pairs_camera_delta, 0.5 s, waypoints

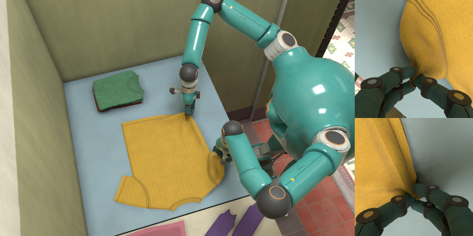R 52 -28 1574, 4 62 78, 21 -77 60, 0, tips 0 -6 145, 12 6 147, -12 2 145. L 185 152 1426, -1 46 89, -93 -33 16, 0, tips 0 7 145, 12 -5 147, -12 -4 146. Base. Camera 1340, -2 -55 -84

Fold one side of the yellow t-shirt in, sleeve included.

R: position x=-7 y=-3 z=-9 rotation rx=-5.7 ry=+12.9 rz=+11.1 thumb thumb_x=+0 thumb_y=+25 thumb_z=-16 index index_x=+0 index_y=-21 index_z=-11 middle middle_x=+0 middle_y=-17 middle_z=-10 | L: position x=-20 y=-3 z=-16 rotation rx=+7.2 ry=-6.3 rz=-8.8 thumb thumb_x=+0 thumb_y=-26 thumb_z=-16 index index_x=+0 index_y=+20 index_z=-12 middle middle_x=+0 middle_y=+21 middle_z=-12 | base forward=+0 left=+0 turn_left=+0.0
